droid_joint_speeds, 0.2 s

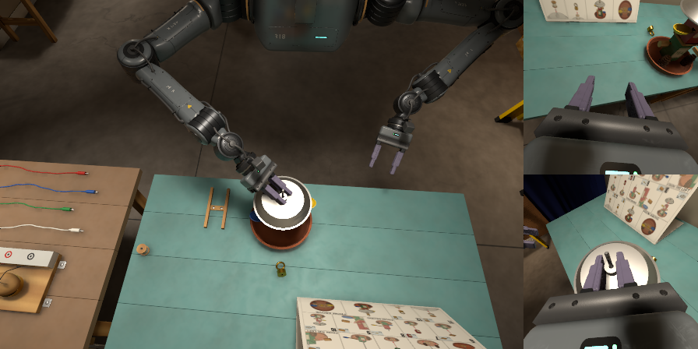R joints 86 45 -96 100 -23 2 -97, 609 -37 209, 43 75 -51, 87 -49 0, 22. L joints 72 88 -103 137 -6 -33 -96, 454 275 137, 77 -28 -57, -34 -94 0, 56. Torso joints 378. Base. Camera 966 -51 995, -47 -6 -88, -7 100 -3

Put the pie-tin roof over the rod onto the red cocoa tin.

[0.00, 0.00, 0.00, 0.00, 0.00, 0.00, 0.00, 0.58, 0.00, 0.00, 0.00, 0.00, 0.00, 0.00, 0.00, 0.40, 0.000, 0.000, 0.000, 0.00]
